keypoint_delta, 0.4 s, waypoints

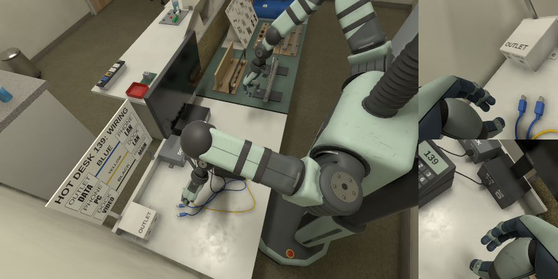R 146 693 690, 39 90 -18, -89 42 17, 24, tips 12 27 105, 18 64 105, 4 64 105, -8 28 56. L -155 803 252, -14 99 4, 51 4 86, 21, tips 13 -30 103, 18 -64 105, 4 -64 105, -8 -28 56. Base. Camera 942, -8 84 54, 100 10 0

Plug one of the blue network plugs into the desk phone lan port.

R500500500496502501504498500t501501500i501500500m500501501r500500500 L481576485467500476504492456t501500500m500500500r500500500 B500500500
